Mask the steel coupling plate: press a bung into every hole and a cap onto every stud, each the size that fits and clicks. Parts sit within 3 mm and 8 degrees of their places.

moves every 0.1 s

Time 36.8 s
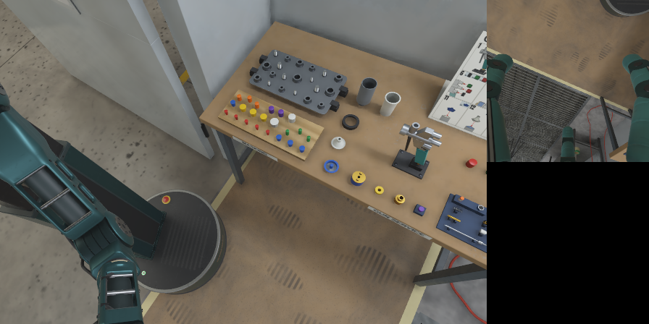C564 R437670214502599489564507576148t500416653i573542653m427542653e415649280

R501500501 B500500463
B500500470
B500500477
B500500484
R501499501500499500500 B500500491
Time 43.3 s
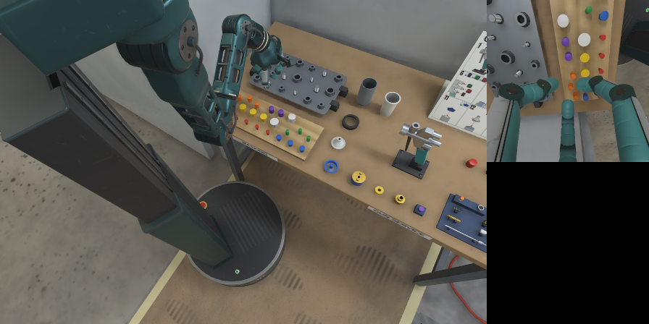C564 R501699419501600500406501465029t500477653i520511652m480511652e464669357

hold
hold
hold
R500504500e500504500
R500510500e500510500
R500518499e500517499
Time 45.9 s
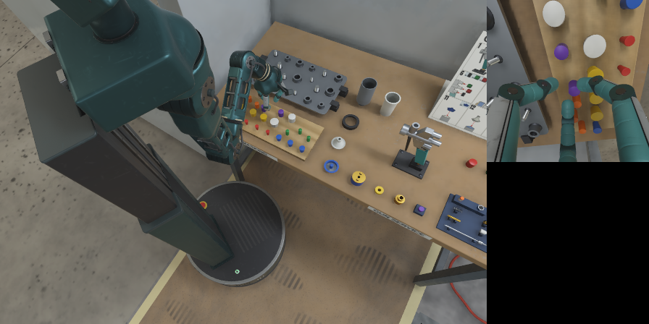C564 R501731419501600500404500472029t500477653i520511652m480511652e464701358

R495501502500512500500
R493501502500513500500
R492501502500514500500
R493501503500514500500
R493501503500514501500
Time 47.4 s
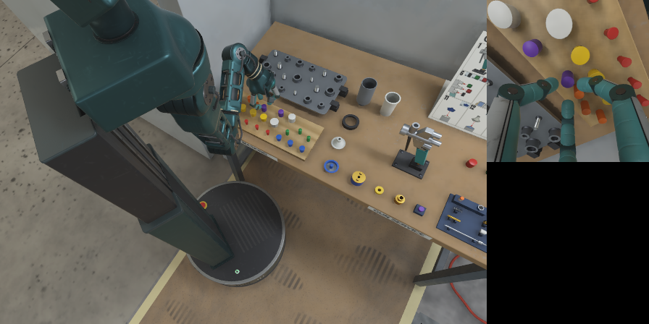C564 R495734421500600500401500517029t500477653i520511652m480511652e464700364

R501521499
R500516500
R500509500500500500500
hold
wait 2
R500501500t500506500i496498500m504498500
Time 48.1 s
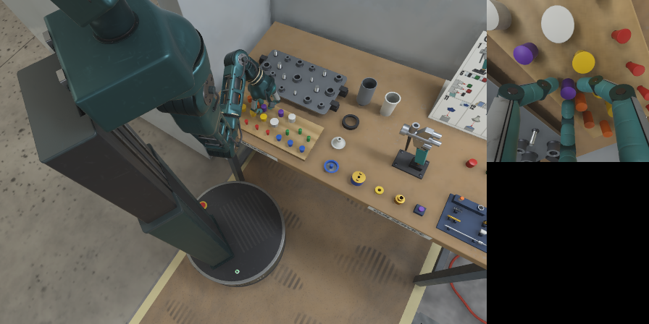C564 R495740421500600500401500517029t500477653i520511652m480511652e464700362

R500502500
R500502500t500506500i496498500m504498500
Rt500506500i496497500m504498500
Rt500506500i496497500m504498500
R500498500t500501500i499499500m501500500
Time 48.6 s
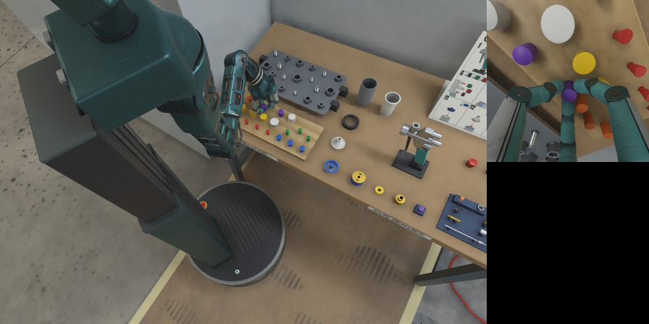C564 R495741421500600500401500517017t500485654i515509653m484509653e464700362

R500492500t500504497i495497497m505497497
R501483501t500507496i491495495m509495495
R503473507500496500500t500510495i488493494m511493494
R506469516500492500500i489494494
R512476531500492500500t500509496
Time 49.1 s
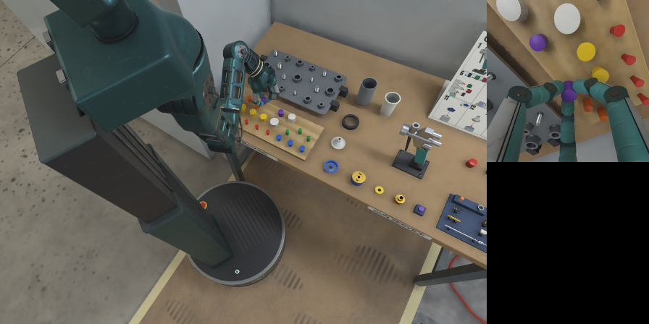C564 R496732423500600500401500513015t500486652i514508652m485508652e465699367

R517486544500492500500
R520494551499492500500
R521498552500491500500
R521499552501492500500
R520499550501492500500
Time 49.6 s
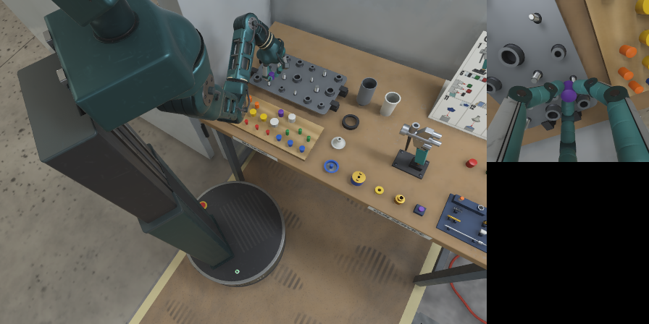C564 R505727450500600499400500496015t500486652i514508652m485508652e472690389

R519499547501493499500
R516500541501493499500
R511501530501493500500
R508500520501493500500
R504500509
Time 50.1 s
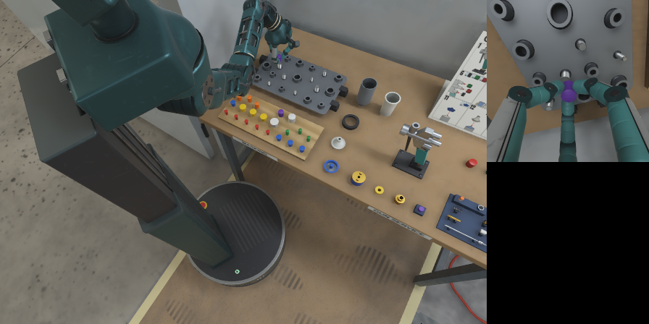C564 R512727468500600499401500485015t500486652i514508652m485508652e477679403

R501500503
hold
hold
R501502498t500510495i487493493m513493493
R501504497t500514493i482490490m517490490
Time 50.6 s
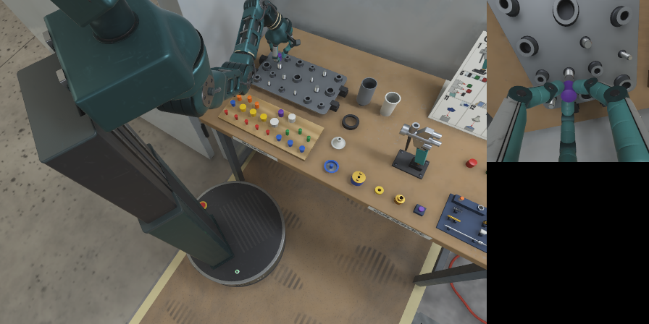C564 R513727470500600500402500482015t500486652i514508652m485508652e477678404

R501508497t500515492i482490489m518490489
R501512499i482490489
R500514500i482490489
R500514500
R500521500
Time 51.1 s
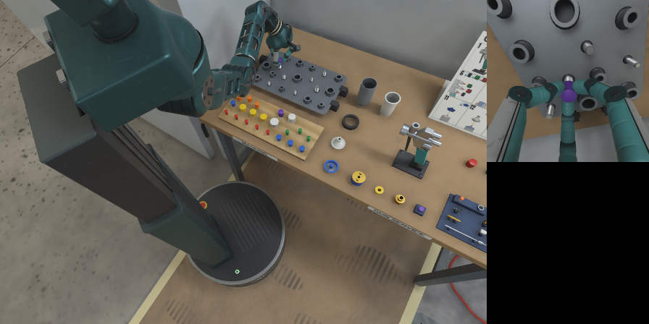C564 R513732469500600500402500482014t500486652i514508652m486508652e477679403

R500526500
R500519500
R499511499
R500504500
R500497500
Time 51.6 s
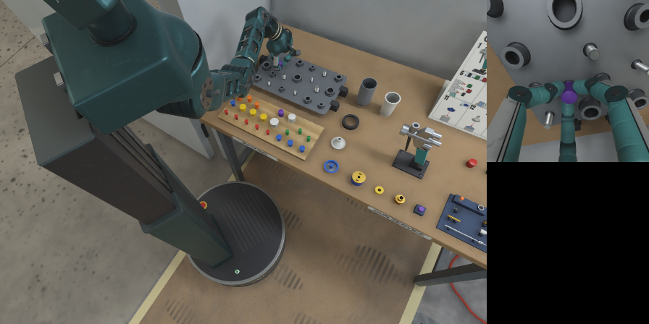C564 R513737469501600501402501482014t500487652i514508652m486508651e477679403

R500496500
hold
hold
R500499500t500507496i490494495m509495495
R500501500t500501500i500500501m501500500
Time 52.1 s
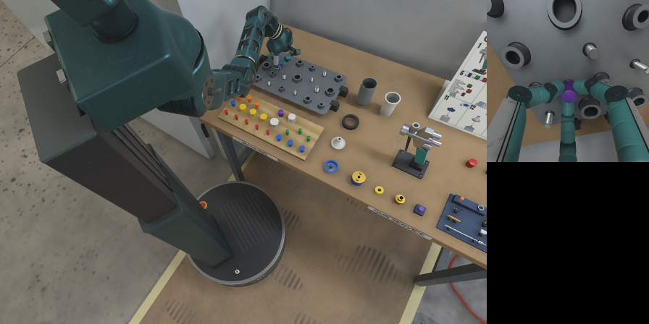C564 R513737469500600500402500482015t500486652i515508652m486508651e477679402

Rt500499500i501500500m499500500
Rt500499500i501501500m499501500
Rt500498499i501501499m499501499
R500499500t500498499i502501499m498501499
R500492500t500494500i504503500m495503500
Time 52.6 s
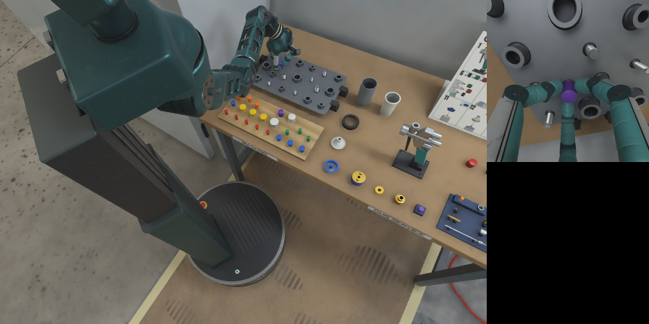C564 R513737469500600500402500482020t500483652i517510652m484509651e477679402

R499484497500499500500
R499480486500497500500t500496500i502501500m498501501
R498480471500494500500t500498500m500500501
R497487457500492500500
R496495447500491500500
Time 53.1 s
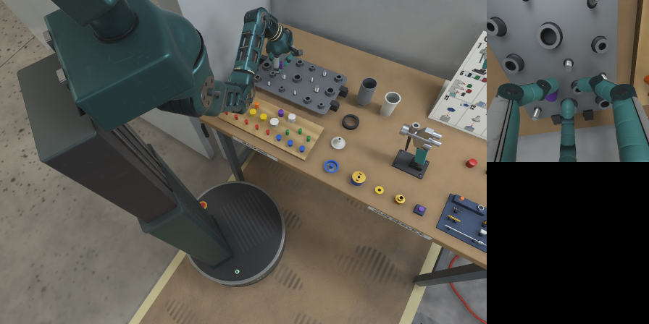C564 R512728455501600501404501473029t500477652i520512652m480512652e475687393

R496500442499491500500
R496501441499490501500
R496501442499491501500
R497501443499492500500
R497504449499493500500
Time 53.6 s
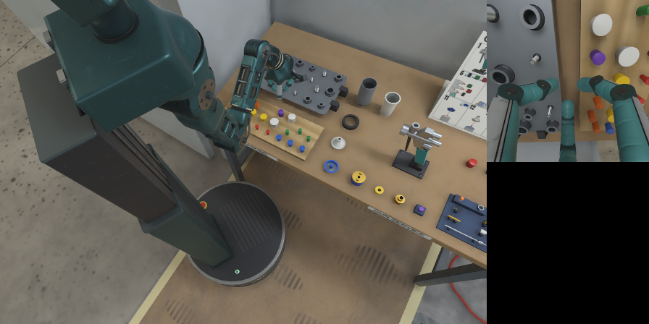C564 R511728425501600500409501458029t500477652i520512652m480511652e470699367

R497508457499493500500
R498510470500493500500
R499509480500494500500
R500505491499496500500
R500502497
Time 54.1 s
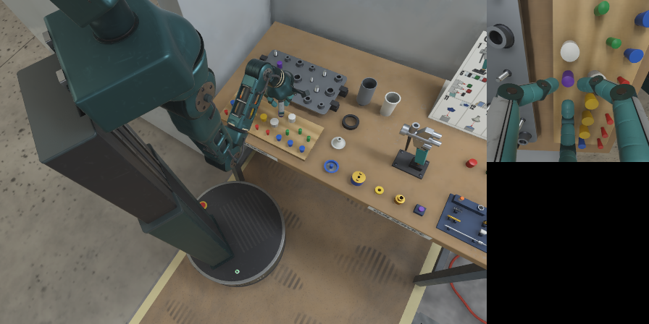C564 R511732413501600500414501449029t500477652i520512652m480511652e464701353

hold
hold
R499510500
R499519501
R499521500
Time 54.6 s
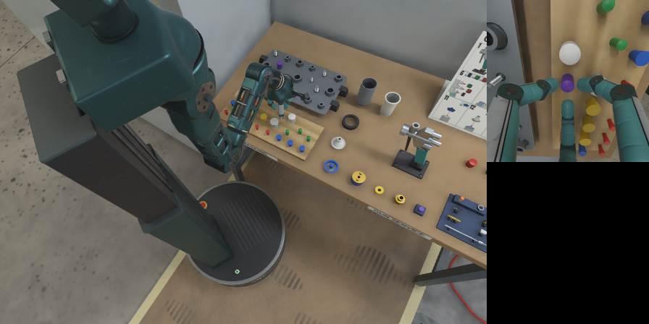C564 R510736413500600500414500450029t500477652i520512652m480511652e464702352

R500515500
R500509500
hold
hold
hold
R500501500t500504500i497498500m504498500
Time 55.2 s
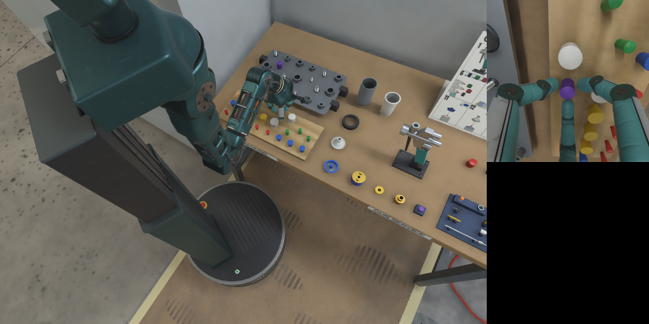C564 R510740413501600500414500450029t500477652i520512652m480511652e463702350

R500502500
Rt500504500i497498500m504498500
Rt500504500i497498500m504498500
Rt500504500i497498500m504498500
R500499500t500504500i496498500m504498500
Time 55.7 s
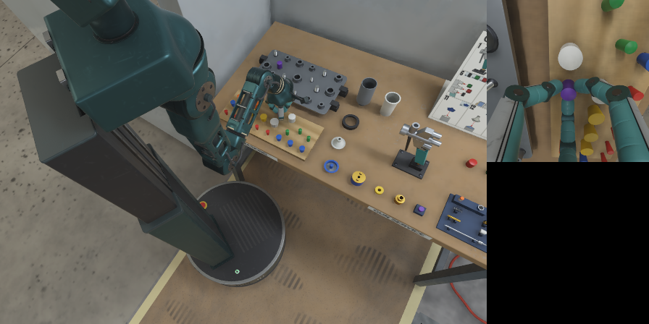C564 R510741413501600500414500450018t500483652i516509652m485509653e463702350

R500493500t500501499i498499499m503499498
R501485501t500504498i494497497m507496496
R504476503500502500500t500507496i490494494m510494494
R510471506500504500500t500508496
R521474512500506500500m510494495
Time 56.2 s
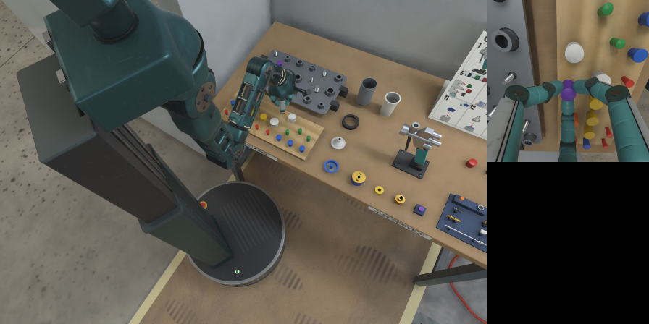C564 R512732415501600500412501452016t500484652i515509652m486508652e465701355

R532482519500507501500
R539491523500507501500
R541497525500507500500
R541499524500507499500
R540499524500507499500
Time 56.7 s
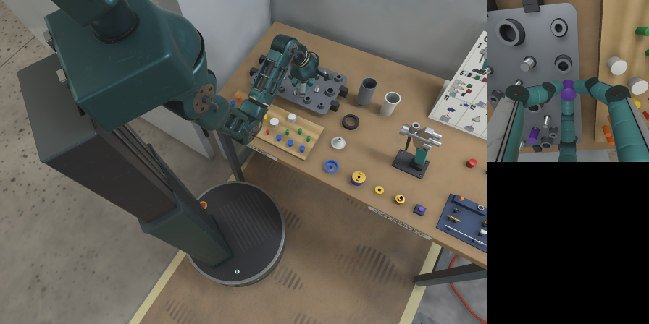C564 R533727428500600500406500465015t500484652i515509652m487508652e479696372

R537499522500506499500
R532500519500505499500
R523500514501505499500
R515499509501504500500
R507499504
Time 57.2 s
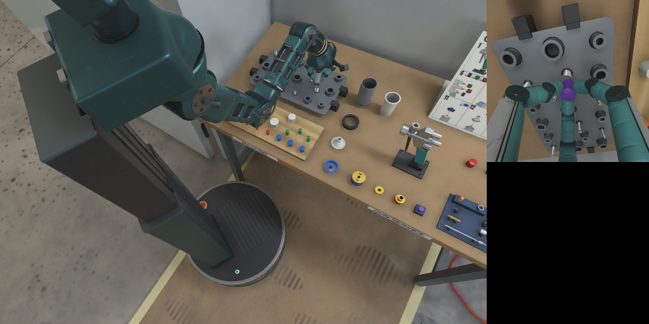C564 R546726436499600500404499473015t500484652i515509652m487508652e489689382

R502500501500501499500
hold
hold
R500507500t500509496i489493494m512493493
R499514500t500512494i484490491m516490490
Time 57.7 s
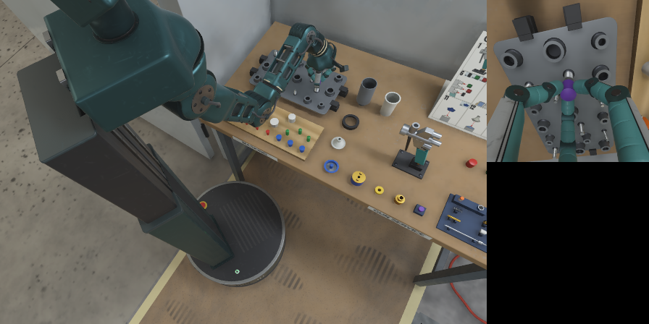C564 R546729436500600500404500473015t500484651i515508651m487508652e489689382

R499516500t500513493i483490490m517490489
R500515500m517490490
R500521500
R500526500
R500519500501500500500
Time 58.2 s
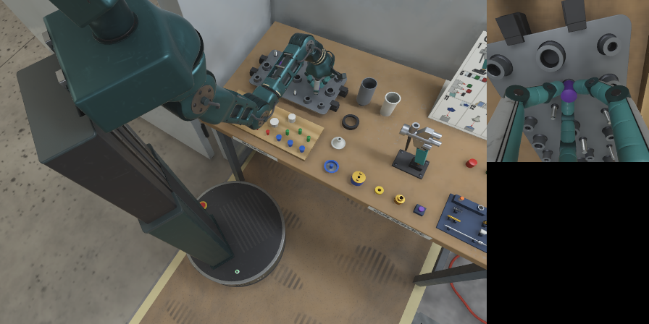C564 R546737436501600500404501473014t500486650i515509651m487507651e488690381

R499511500
R499504500
R500497500
R500496500
hold
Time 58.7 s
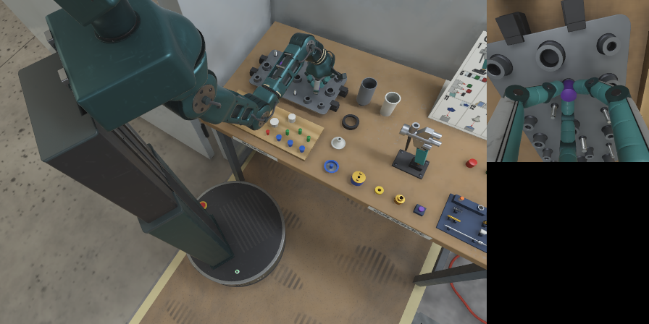C564 R546737436500600500404500473015t500485651i515508651m487507651e488690381

hold
hold
R500497501
R500496501
hold
R500496500
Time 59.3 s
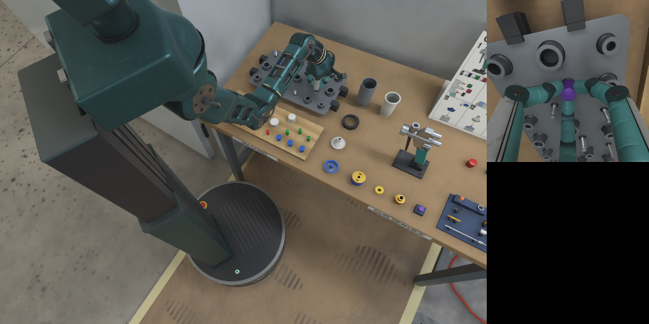C564 R546736436500600500404500473015t500485651i515508652m487507652e488690381

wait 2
R500498500t500507497i491495495m509494495
R500499500t500499500i499500500m501500500
Ri501500500m499500500
Rt500499500i501501500m499501500
Rt500499499
R499500500i500500499
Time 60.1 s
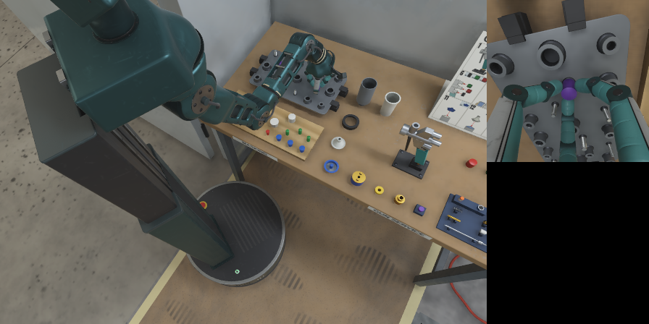C564 R546736436501600501404501473020t500483651i517510652m485509652e488690381

R499493500t500499500
R497485500
R487481500499498500500
R473483500499496500500m498501500
R459489500500495501500t500499501i501500501m497502500
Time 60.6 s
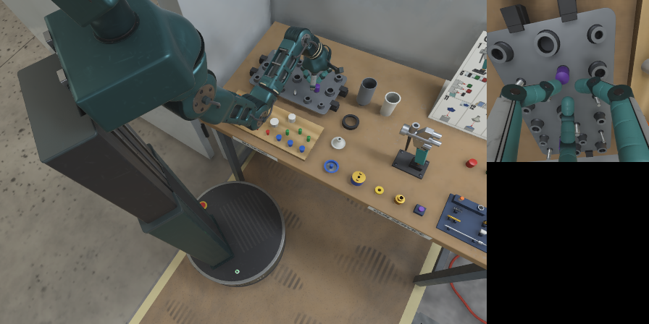C564 R541729436501600500404501471020t500482651i517510652m485509652e486691380

R450496500500495501500t500498501
R446500501500495500500t500498501
R445501501499496500500
R446501501499496501500
R446500501500495501500
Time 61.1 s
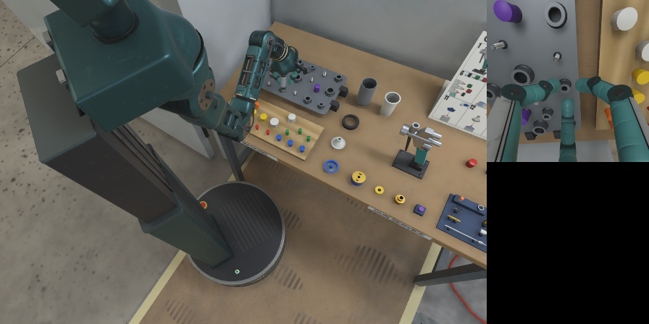C564 R516728436501600500407501464024t500480652i518510652m482510652e472697374

R446500501500495501500
R446501501499495501500
R446501501499495501500
R447501501500495501500
R452504501500496501500
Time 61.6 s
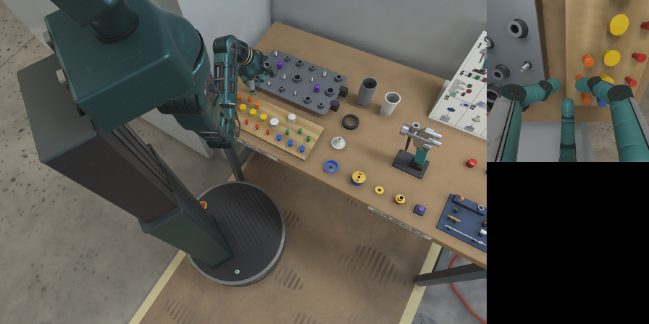C564 R487728436501600500411501455024t500480652i518510652m482510652e463699368

R460508501500496501500
R471509501500496501500
R482508500500497501500
R491505500
hold
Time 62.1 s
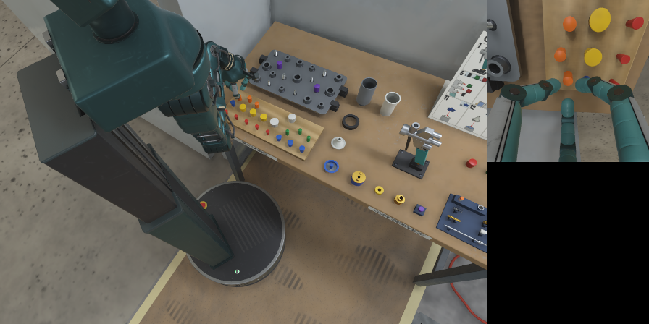C564 R471732435500600500414500450024t500480652i518510652m482510652e459700366

hold
hold
R501510500
R502519500
R501521500
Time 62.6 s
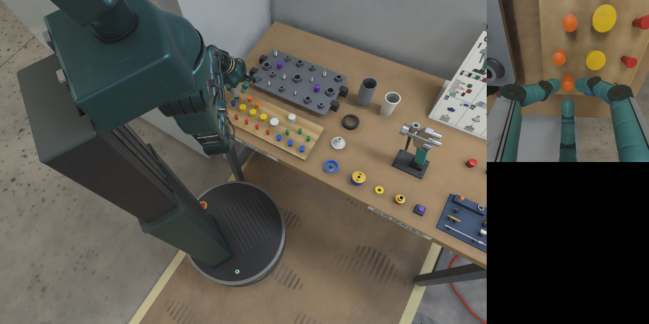C564 R471737436500600500414500450024t500480652i518510652m482510652e460700365

R500515500
R500509500
hold
hold
hold
R500500500t500505500i496497500m504498500
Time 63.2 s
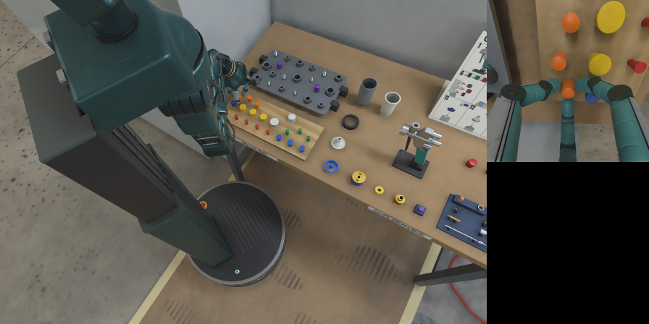C564 R471740436500600500414500450024t500480652i518510653m482510652e460700363

R500502500
Rt500505500i495497500m504498500
Rt500505500i495497500m504498500
Rt500505500i495497500m504498500
R500498500t500501499i497498498m502499499
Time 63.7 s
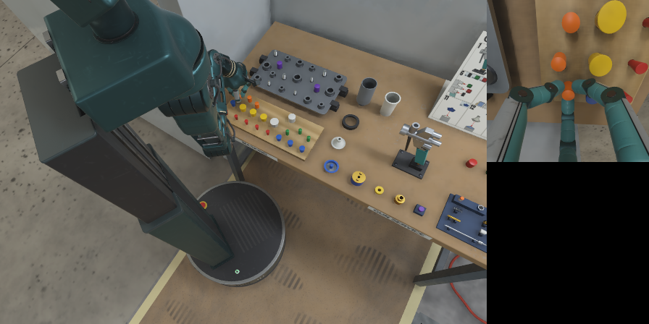C564 R471740436500600500414500450013t500486653i513507654m486508653e460700363

R500492500t500504497i493496495m506496496
R501483501t500508495i489494493m510494493
R505473506500499500500i489494494m511494494
R511468513500498500500m510494495
R521475526500497500500
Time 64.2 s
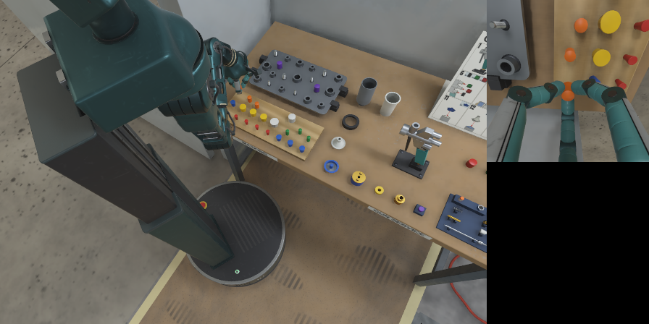C564 R474729439500600501414500448011t500486652i512507652m487507652e460699368

R529486537
R535494543
R536497544500499499500
R536499544500498499500
R535500544
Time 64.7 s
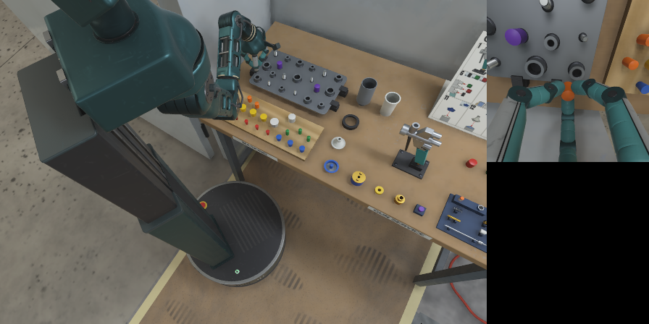C564 R491727462500600499416500446011t500486652i512507652m487507652e466690389

R535500543501498500500
R534500543501497500500
R532499540
R527500534501498499500
R520500525
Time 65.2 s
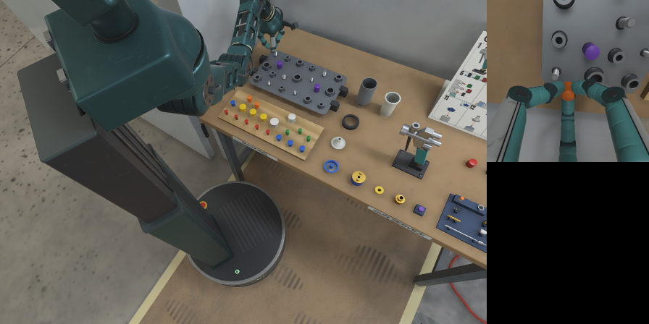C564 R507727483500600499418499442011t500486652i512507652m487507652e476674408

R513500516
R505500508
R501500503
R500500501501500500500
R500500500
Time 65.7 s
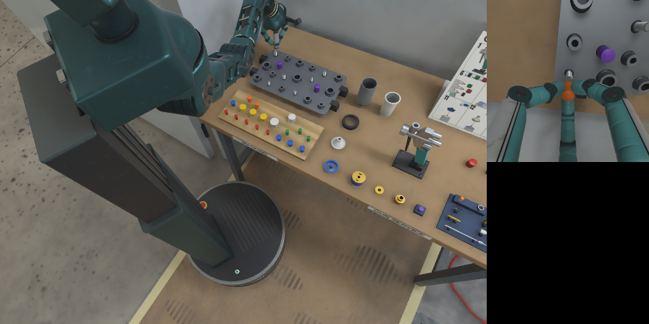C564 R510726486500600500418500442011t500486652i512507652m487507652e478669412

R500501499t500509496i488493493m511493494
R500508499t500511494i485491491m514491491
R500515499t500512494
R500517499i485491491m514491491
R500516500m514491492
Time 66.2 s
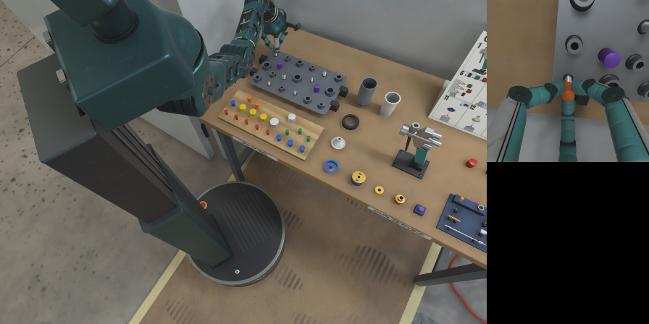C564 R510732486500600500418500442011t500487652i512507652m488507651e478669412

R500520500
R500524500
R500518500
R499510499
R499503500
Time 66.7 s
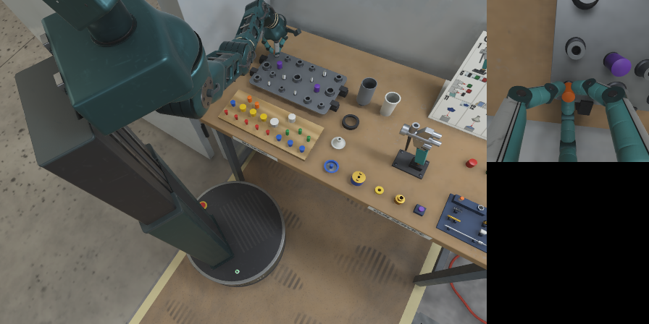C564 R510737486501600501418501442010t500487651i512507652m488507651e478667413

R500497500
R500497500
R499497500i484490490
hold
hold
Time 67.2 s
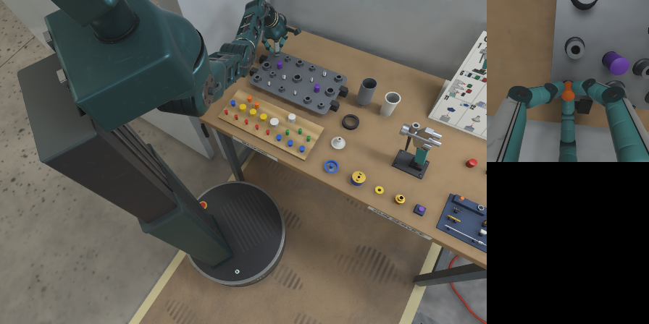C564 R510737486500600500418500442011t500487652i512507652m488507651e478669412

R500497500
R500496500
hold
hold
R500498500t500506497i492495495m507496496
R500499500t500499500i499500500m501500500
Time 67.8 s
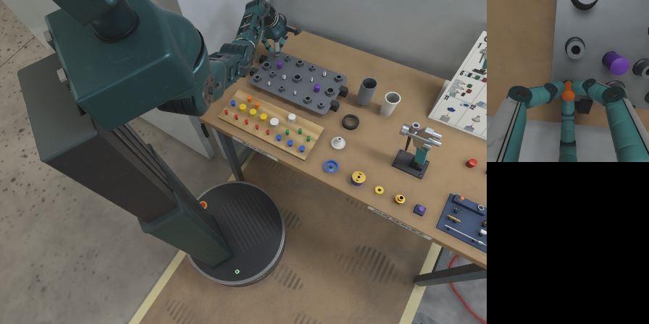C564 R510737486500600500418500442012t500486652i513507652m487507652e478669412

Ri501500500m499500500
R500500500t500499500i501501500m499501500
Rt500498499i501501499m498501499
R500500500t500497499i502501499m498501499
R499493499t500496500i503502499m497502500
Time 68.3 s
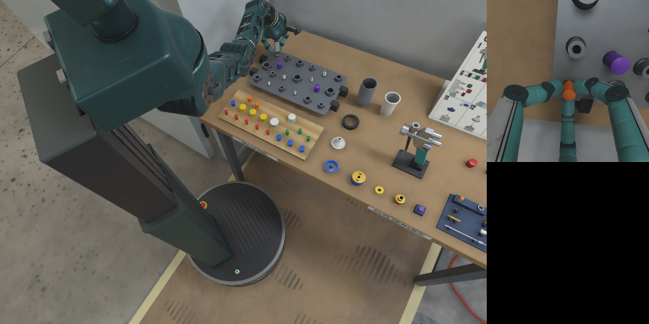C564 R510736486500600500418500442018t500483651i516509652m485509651e478668413

R498485498i502501500m498501501
R494481489500501500500t500498501
R489481479i501501501m499501501
R481489466499501500500t500499500
R476495458t500499500m499501500
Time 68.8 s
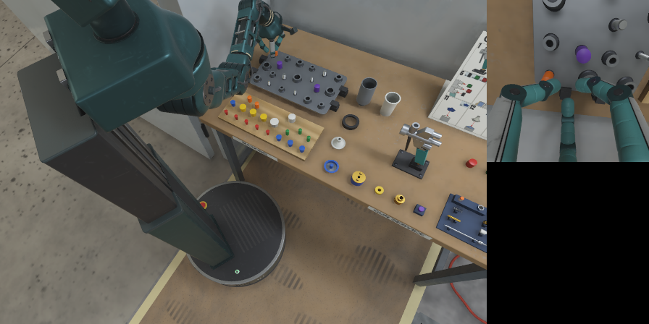C564 R504728476501600501417501444024t500480652i518510653m483510652e475679404

R474500454499501501500
R474501454499502501500
R473501454499502500500
R474501455499502500500
R474502454499503501500
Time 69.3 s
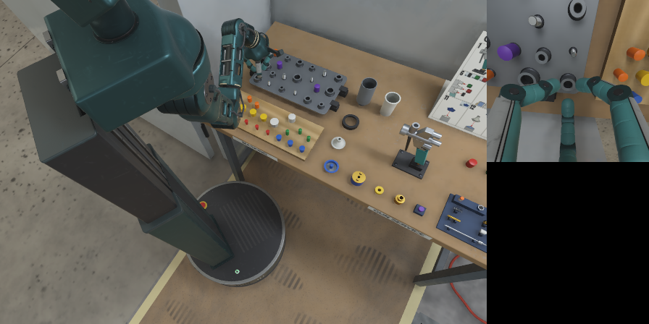C564 R492728454501600501416501446025t500479652i518510653m482510652e467694383

R475502455499503501500
R477505459499502500500
R481509466499502500500
R486510476
R491509484
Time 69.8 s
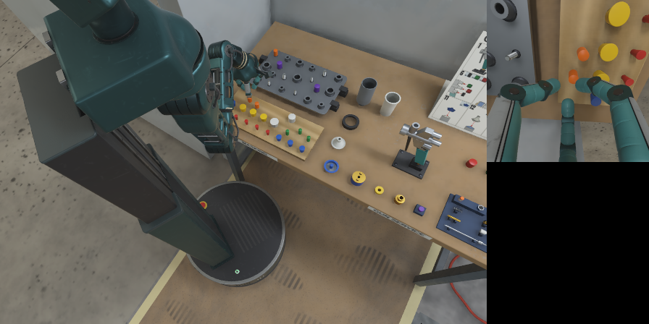C564 R482731434501600501414501449025t500479652i518510653m482510652e462700365

R496505492
hold
hold
hold
R500510500
R500520500
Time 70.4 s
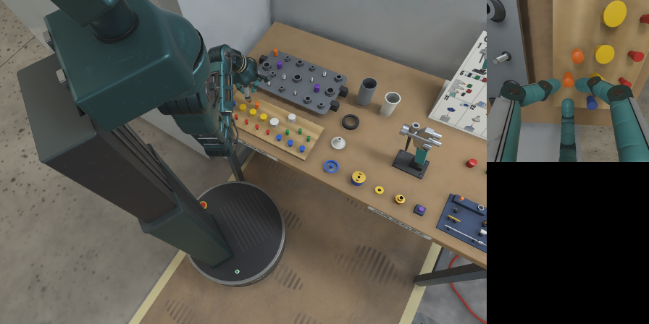C564 R481734433500600500414500449025t500479652i518510653m482510652e462700363

R500521500
R500516500
R500509500
hold
hold
R500502500t500502500i497498499m502499500
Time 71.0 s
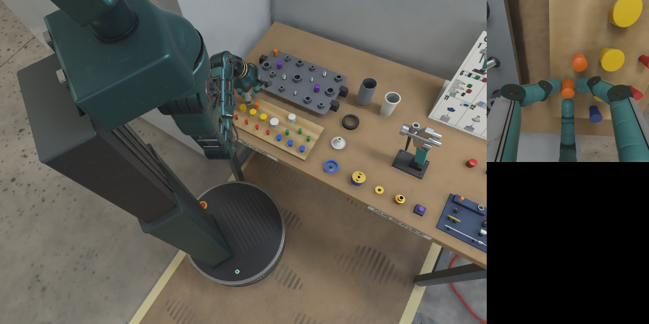C564 R481740433500600500414500449025t500479652i518510653m482510652e462701360

R500503500t500504500i495497499m504498500
Ri495497500
Rt500504500i496498500m504498500
Rt500504500i496498500m504498500
R500498500t500504500i496497500m504498500
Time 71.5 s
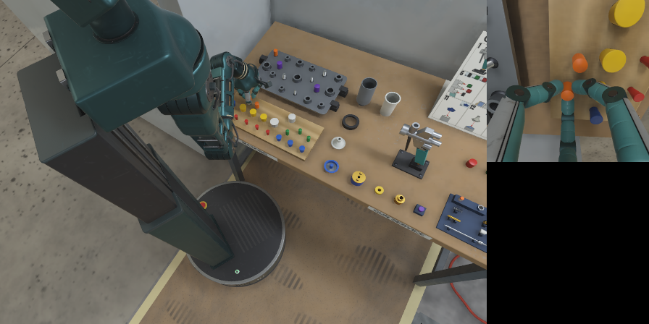C564 R481741433500600500414500449014t500484652i513507653m486508653e462701360

R500492500t500501499i497498498m503498498
R501483501500501500500t500504497i492496495m508496495
R507473504500502500500t500508496i489494493m511494493
R516467509500504500500t500508496
R530474518499505500500
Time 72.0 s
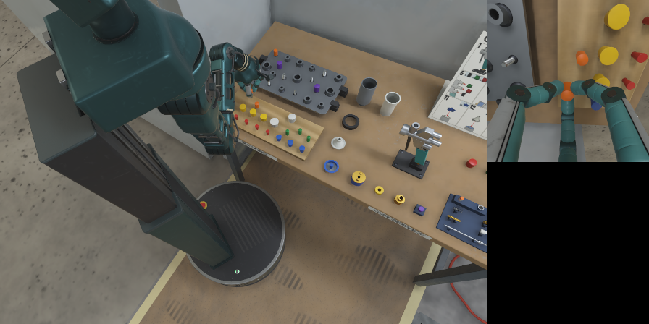C564 R483732434500600501413501451012t500485652i511507652m488507652e463700366

R542486525499505500500
R549495528500504500500
R550498529500504500500
R545499526500505499500
R539499522501505499500
